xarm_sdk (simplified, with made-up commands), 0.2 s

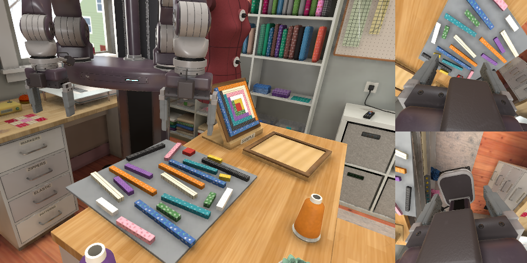R 332 -104 861, 0 0 -100, 0 -100 0, 94. L 442 318 902, 0 0 -100, 0 -100 0, 94. Base. Camera 967 407 1130, -90 -11 -41, -15 99 5
right.set_servo_cartesian([332.2, -103.8, 860.9, -179.8, -0.1, 0.0])
right.set_gripper_position(850)
left.set_servo_cartesian([442.3, 317.8, 902.2, -179.9, -0.1, 0.0])
left.set_gripper_position(850)
base.move(0.0, 0.0, 0.0)

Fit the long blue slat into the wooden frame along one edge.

right.set_servo_cartesian([332.1, -103.8, 860.6, -179.8, -0.2, 0.0])
left.set_servo_cartesian([436.4, 319.3, 892.9, -179.8, -0.2, 4.0])
left.set_gripper_position(488)
base.move(-0.2, 0.1, 0.0)
